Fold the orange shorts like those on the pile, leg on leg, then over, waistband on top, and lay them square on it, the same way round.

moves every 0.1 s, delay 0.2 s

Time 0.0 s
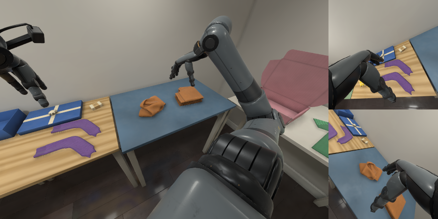C541 R520558369500600500427500568096t517487622i529606624m506607625r482607621e589572314 L405544317500600500573500431096t517513622i529394623m506393625r482393621e389530221 E454541

hold
B500500498
B500500492
B500500484
B500500475
R502500500 B500500467
L501500501 B500500459
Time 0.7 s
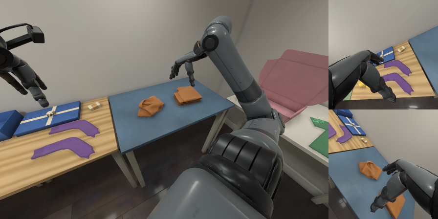C541 R520558369500600500427500568096t517487622i529606623m506607625r482607621e590572314 L405544317500600500573500432096t517513622i529394623m506393625r482393621e390530223 E454541

B500500453
R501500500 L501499500 B500500447
L501499500 B500500442
B500500436
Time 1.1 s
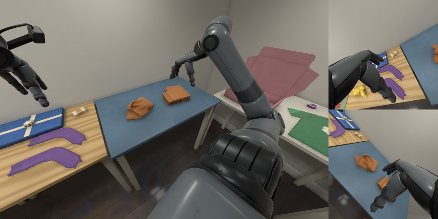C541 R520558369500600500427500568096t517487622i529606623m506607625r482607621e591573313 L405544317500600500573500432096t517513622i529394623m506393625r482393621e390530224 E454541

L501500500 B500500431
B500500426
R501500500 L501500500 B500500423
B500500419
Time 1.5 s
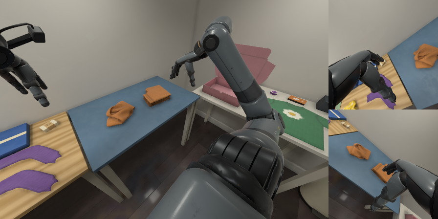C541 R520558369500600500427500568096t517487622i529606623m506607625r482607621e591573312 L405544318500600500573500432096t517513622i529394623m506393625r482393621e390530225 E454541

B500500417
B500500416
B500500416
B500500416
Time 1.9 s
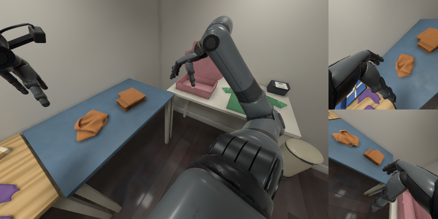C541 R520558369500600500427500568096t517487622i529606623m506607625r482607621e592573312 L405544318500600500573500432096t517513622i529394623m506393625r482393621e390530225 E454541

B500500416
B500500417
B500500420
B500500424
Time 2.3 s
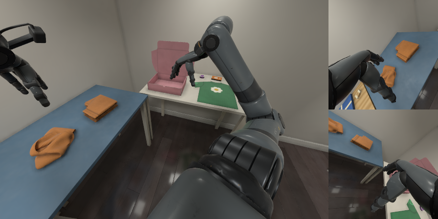C541 R520558369500600500427500568096t517487622i529606623m506607625r482607621e592573312 L405544318500600500573500432096t517513622i529394623m506393625r482393621e390530225 E454541

B500500428
B500500433
B500500438
B500500444
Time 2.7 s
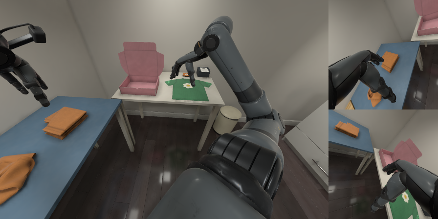C541 R520558369500600500427500568096t517487622i529606623m506607625r482607621e591573312 L405544318500600500573500432096t517513622i529394623m506393625r482393621e390530225 E454541

B500500451
R499500499 L499500499 B500500458
B500500465
B500500473
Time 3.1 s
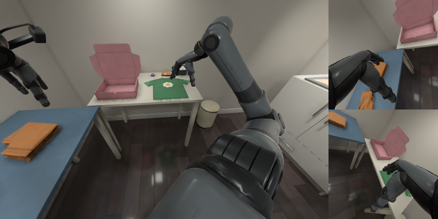C541 R520558369500600500427500568096t517487622i529606623m506607625r482607621e590573313 L405544318500600500573500432096t517513622i529394623m506393625r482393621e389530223 E454541

R499499500 L499500499 B500500481
B500500488
R498499500 L499500499 B501500495
B507500499
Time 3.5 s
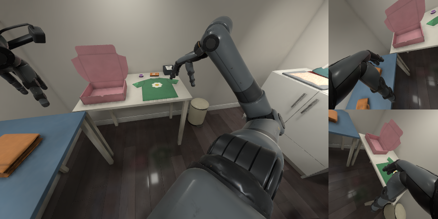C541 R520558369500600500427500568096t517487622i529606623m506607625r482607621e589573314 L405544317500600500573500432096t517513622i529394623m506393625r482393621e389530222 E454541

R499500500 B518500501
B530500501
B540500501
B549500500
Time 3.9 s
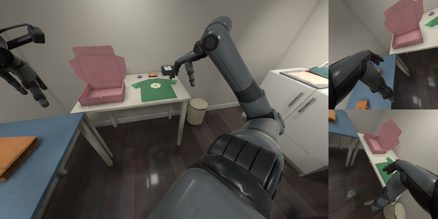C541 R519558369500600500427500568096t517487622i529606623m506607625r482607621e586573317 L405543317500600501573501432096t517513622i529394623m506393625r482393621e387530224 E454541

B557500500
L499500500 B562500500
B565500500
B566500500
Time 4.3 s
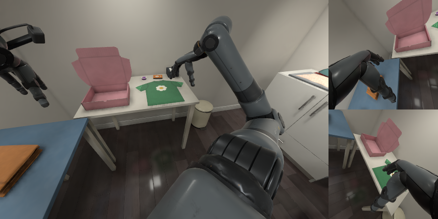C541 R519558369500600500427500568096t517487622i529606623m506607625r482607621e586572317 L405544317500600500573500432096t517513622i529394623m506393625r482393621e386530224 E454541

B564500500
B560500500
B554500500
B545500499
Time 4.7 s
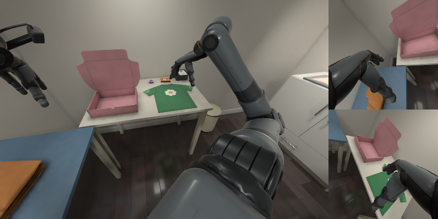C542 R520558369500600500427500568096t517487622i529606623m506607625r482607621e587572316 L405544317500600500573500432096t517513622i529394623m506393625r482393621e387530223 E454541

B535500499
B525500500
B513500500
B503500503
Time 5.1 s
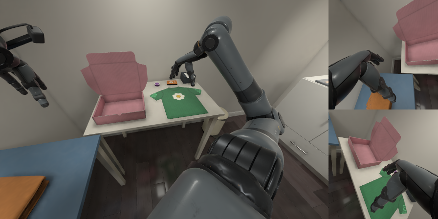C542 R520558369501600500427501568096t517487622i529606623m506607625r482607621e588572315 L405544317501600500573500432096t517513622i529394623m506393625r482393621e389530221 E454541

B499500510
B499500521
R498500500 B500500533
L496501500 B500500543
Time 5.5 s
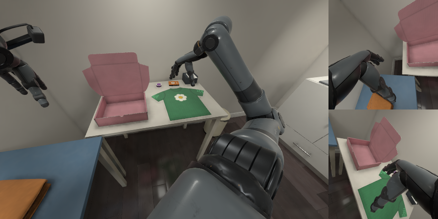C541 R519558369500600500427500568096t517487622i529606623m506607625r482607621e587572315 L405544317500600500573500432096t517513622i529394623m506393625r482393621e389530220 E454541

B500500551
R499499498 B500500558
L501499498 B500500565
B500500571
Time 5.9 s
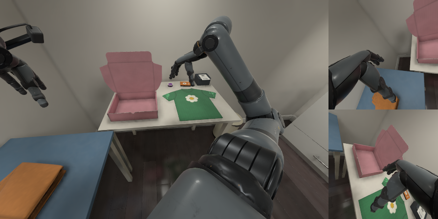C541 R519558369500600500427500568096t517487622i529606623m506607625r482607621e586572316 L405544317500600500573500432096t517513622i529394623m506393625r482393621e389530218 E454541

B500500576
R499500500 B500500579
B500500581
B500500581
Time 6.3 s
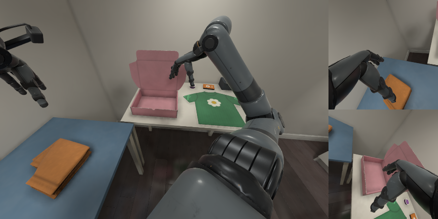C542 R519558369500600500427500568096t517487622i529606623m506607625r482607621e586572317 L405544317500600500573500432096t517513622i529394623m506393625r482393621e389530217 E454541

L500500499 B500500581
B500500578
B500500574
B500500569
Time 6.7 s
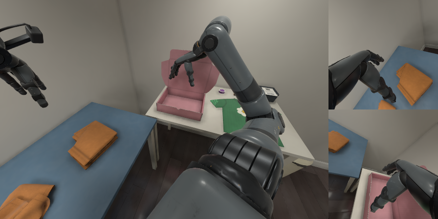C541 R519558369500600500427500568096t517487622i529606623m506607625r482607621e586572317 L404544317500600500573500432096t517513622i529394623m506393625r482393621e389530217 E454541

L501499500 B500500563
B500500556
R501500500 B500500547
B500500538
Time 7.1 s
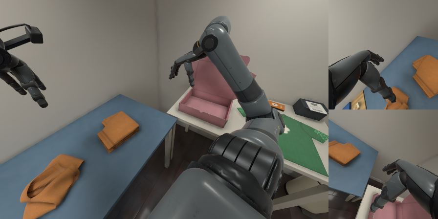C541 R519558369500600500427500568096t517487622i529606623m506607625r482607621e587572316 L405544317500600500573500432096t517513622i529394623m506393625r482393621e389530219 E454541

L501500501 B500500528
R502500500 B500500518
R502500500 L502500501
hold
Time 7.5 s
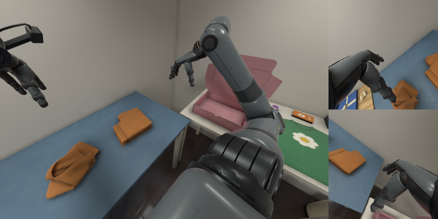C541 R519558369500600500427500568096t517487622i529606623m506607625r482607621e588572315 L405544317500600500573500431096t517513622i529394623m506393625r482393621e389530221 E454541

R501500500
hold
hold
hold
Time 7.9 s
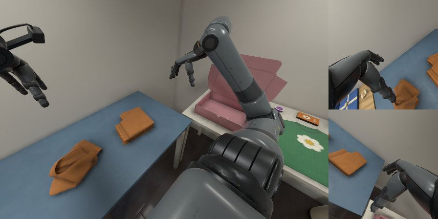C541 R519558369500600500427500568096t517487622i529606623m506607625r482607621e588572314 L405544317500600500573500432096t517513622i529394623m506393625r482393621e389530221 E454541

E506501
E528505
E561511
E594517
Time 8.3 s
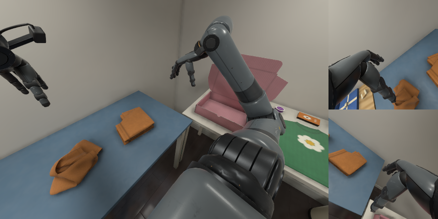C542 R528558368500600500431500573096t517487622i529606623m506607625r482607621e594572309 L411544323500600500569500427096t517513622i529394623m506393625r482393621e389529228 E457542

E619521
E629523
E622521
E599517
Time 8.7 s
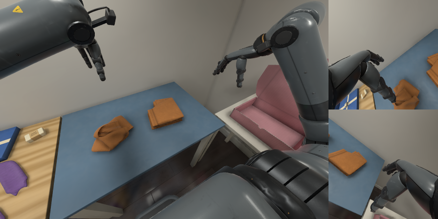C546 R583556344500600500467500594096t517487622i529606623m506607625r482607621e619570264 L458542352500600500533500405096t517513622i529394623m506393625r482393621e399528274 E481546

E564511
hold
hold
hold
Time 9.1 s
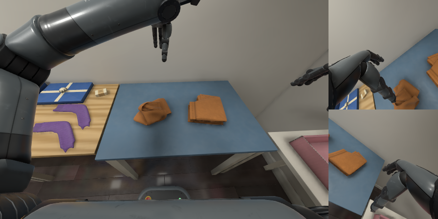C550 R618555310500600500501500600096t517487622i529606623m506607625r482607621e624569222 L502541359500600500499500400096t517513622i529394623m506393625r482393621e421527306 E501550

hold
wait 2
L500507498t500499500i500501500m500501500r500502500
L499515497t500496501i500502501r500503500
L499521496t500498501m500502500r500502500
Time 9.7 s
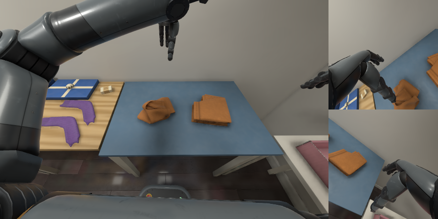C550 R619555308500600500502500600096t517487622i529606623m506607625r482607621e624569220 L504541359500600500497500400096t517513622i529394623m506393625r482393621e422527307 E502550

L499523495500501500500t500497501i500504501m500505500r500504500
L499524494
L499526494t500495501i500504500m500502500r500502500
L499527495t500498500i500501500r500503500
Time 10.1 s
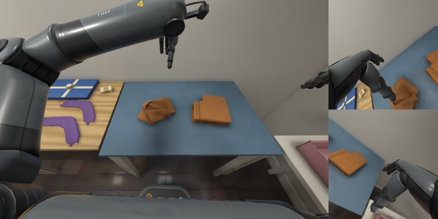C550 R619555308500600500502500600096t517487622i529606623m506607625r482607621e624569220 L504550357500600500497500400096t517510623i529398625m506397625r482397621e419532307 E502550

L498529494500501500500t500493502i500504501m500502500r500505500
L498531494t499500500i500503500r500502500
L499531493t500498500i500505500m500505500r500505500e492512498
L499531493500501500500m500505500r500505500e494511498
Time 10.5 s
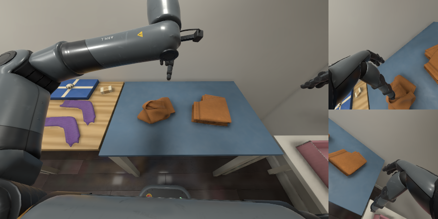C550 R619555308500600500502500600096t517487622i529606623m506607625r482607621e624569220 L503562355500600500496500400088t517504624i528401625m506399625r483402621e415538307 E502550

L499531493t500497499i500504500m500505500e494513498
L498532493t500496500i500504500m500505500r500505500e493515498
L498532493499501500500t500496500i500504500m500505500r500505500e494515498
L499530494t500495500i500504500m500505500e496513498
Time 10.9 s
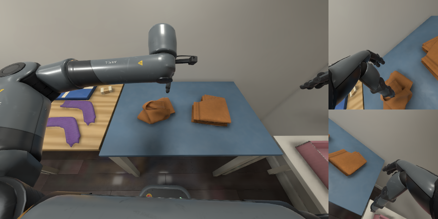C550 R619556308500600500502500600096t517487622i529606623m506607625r482607621e624570220 L503577352500600500495500400081t517503624i528407625m506404624r483407621e412544306 E502550

L499530494i500504500m500505500r500505500e496511498
L499528494t500496500i500504500m500505500e497512498
L499526494500501500500t500496500i500504500m500505500r500504500
L499524494t500495500i500504500m500505500r500503500
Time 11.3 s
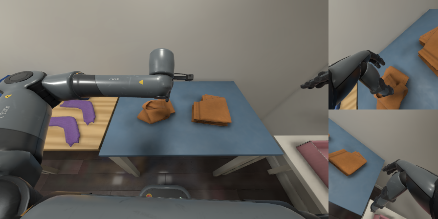C550 R619555308500600500503500600096t517487622i529606623m506607625r482607621e624569220 L502590349500600500494500400069t517497624i527412625m506411624r484413621e411549305 E502550

L499523495i500504500m500505500r500504500
L499521496t500496500
L499518496i500501500m500501500
L499511498t500489500i500506500m500503500
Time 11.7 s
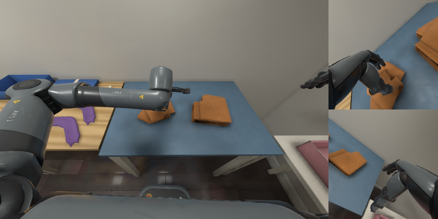C550 R619555308500600500502500600096t517487622i529606623m506607625r482607621e624569220 L502599347500600500493500400060t517493624i527416625m506416625r484416621e410554304 E502550

L500503499t500499500i500501500m500501500
Lt500492500i500505500m500503500
Lt500503500i500498500m500499500
L500500500t500502500
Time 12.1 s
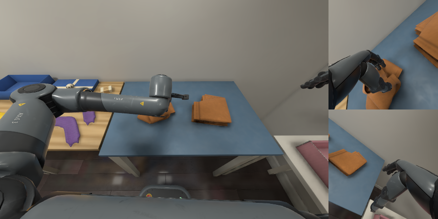C550 R619555308500600500502500600096t517487622i529606623m506607625r482607621e624569220 L502603346500600500493500400051t517487624i527420625m506419625r484418621e410556304 E502550

L500504500m500499500
L500508500t499500500i500501500m500501500r500502500
L499511500t500499500i500501500
L500513500t500498500i500502500m500502500r500503500
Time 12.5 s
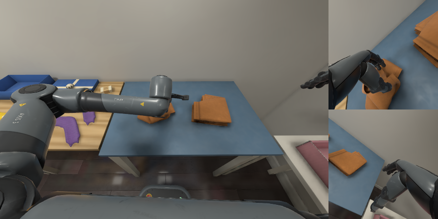C550 R619555308500600500502500600096t517487622i529606623m506607625r482607621e624569220 L502605346500600500493500400053t517488624i527419625m506418625r484418621e410557304 E502550

L500514499t500496500i500502500
L500514499t500498500i500502500m500502500r500502500e499503499
L500514499500501500500t500496500i500503500
L500513500t500491499i500506500m500504500r500502500
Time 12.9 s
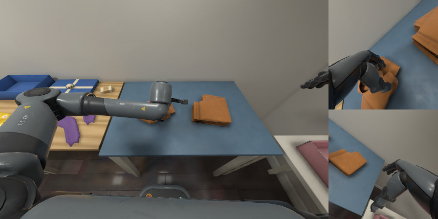C550 R619555308500600500502500600096t517487622i529606623m506607625r482607621e624569220 L501611346500600500493500400048t517485624i526421625m506420625r485421621e410559303 E502550

L499512500t500499500i500502500m500501500r500503500
L500509500i500499500m500501500r500501500
L500505500i500498500
hold
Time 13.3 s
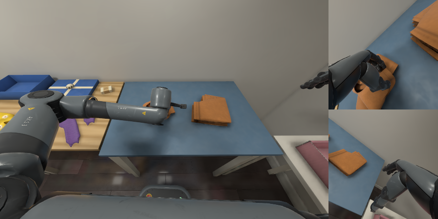C550 R619555308500600500502500600096t517487622i529606623m506607625r482607621e624569220 L502616346500600500492500400042t517482624i526424625m506422625r485423621e410561303 E502550

hold
Lt500497500i500503500m500503500r500503500
Lt500494500i499506500m500505500r500505500
Lm500505500
Lt500495500i499506500m500505500r500505500
Lt500496500i499506500m500505500r500505500
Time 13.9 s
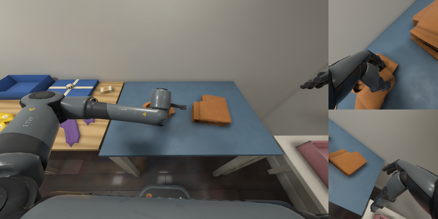C550 R619555308500600500502500600096t517487622i529606623m506607625r482607621e624569220 L501617346500600500492500400037t517480624i526427625m506426625r485426621e410562303 E502550

Lt500496500i499506500m500505500r500505500
Lt500495500i499506500m500505500r500505500
Lt500495500i499506500m500505500r500505500
Lt500495500i499506500m500505500r500505500
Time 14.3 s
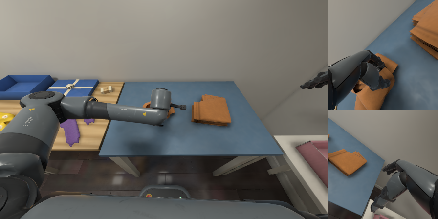C550 R619555308500600500502500600096t517487622i529606623m506607625r482607621e624569220 L501617346500600500492500400026t517475624i525434625m506432625r485431621e410562303 E502550

Lt500495500i499507500m500505500r500505500
Lt500494500i499507500m500505500r500505500
Lt500494500i499507500m500505500r500505500
Lt500494500i499507500m500505500r500505500
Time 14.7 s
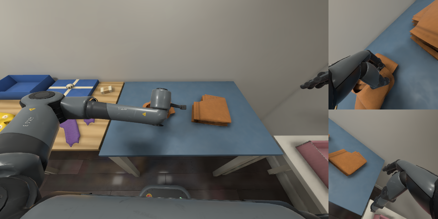C550 R619555308500600500502500600096t517487622i529606623m506607625r482607621e624569220 L501617346500600500492500400012t517469624i524442625m506438625r486438621e410562303 E502550

Lt500494500i499507499m500506500r500505500
Lt500494500i499506499m500506500r500506500
Lt500493499m500506499r501506500
Lt500491499i500504499m500506500r501506500
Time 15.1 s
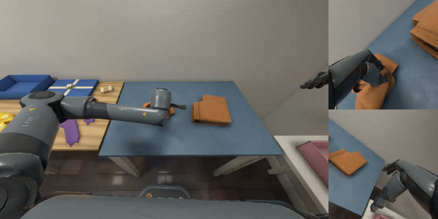C550 R619555308500600500502500600096t517487622i529606623m506607625r482607621e624569220 L501617346500600500492500400002t517464625i524448625m506443625r487443621e410562303 E502550

Lt501496499m500506500r501506499
Li500502499m500506499r500505499
Lt502481494i499510497m500506497
Lt504467487i499516493m500508495r500502500
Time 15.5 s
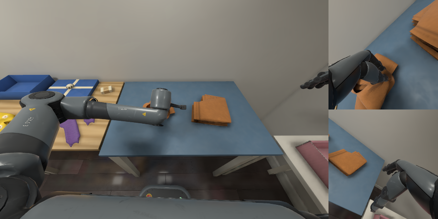C550 R619555308500600500502500600096t517487622i529606623m506607625r482607621e624569220 L501617346500600500492500400000t516464625i524449625m506448626r487450621e410562303 E502550

Lt506457479i498521489m500511493
hold
hold
hold
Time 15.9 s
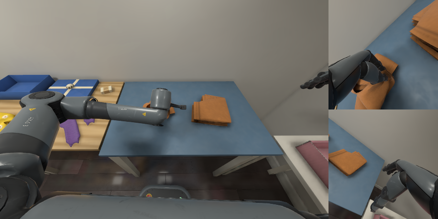C550 R619555308500600500502500600096t517487622i529606623m506607625r482607621e624569220 L501617346500600500492500400000t515462625i524449625m506448626r487452621e410562303 E502550

hold
Lt507461480
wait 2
L499495500501500500500
L498489500
L498485500501501499500
L498483500502501499500
L498482500
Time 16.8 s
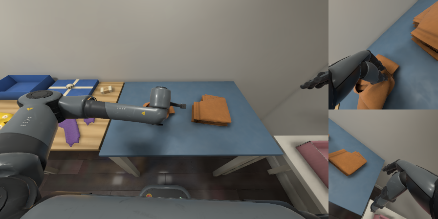C550 R619555308500600500502500600096t517487622i529606623m506607625r482607621e624569220 L501613346500600501492501400000t515462625i524449625m506448626r487452621e409560302 E502550

L497482500501501500500
L496481500502501500500e497487500
L496481500
L496480501501501500500
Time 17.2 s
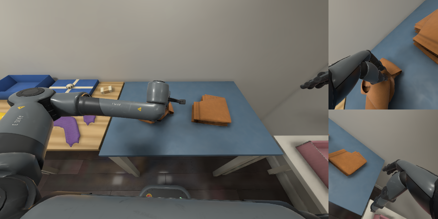C550 R619555308500600500502500600096t517487622i529606623m506607625r482607621e624569220 L500605346501600504490504401000t515462625i524449625m506448626r487452621e407556302 E502550

L496479501502501500500
L495478501503502500500
L495478501504503499500
L494477501504504499500
